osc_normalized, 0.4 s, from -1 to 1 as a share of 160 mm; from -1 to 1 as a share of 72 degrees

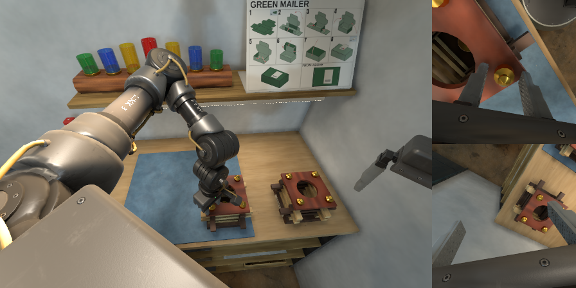R 404 -157 468, 0 0 -100, 19 98 0, 110. L 344 199 168, 0 0 -100, -97 22 0, 42. Base. Head 32 46. Camera 119 43 762, 59 37 -72, 53 -85 0

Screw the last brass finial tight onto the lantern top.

[0.000, 0.000, 0.000, 0.000, 0.000, 0.000, -1.00, -0.007, 0.218, 0.135, 0.000, 0.000, 0.075, -0.08, 0.000, 0.000, 0.000, 0.000, 0.000]
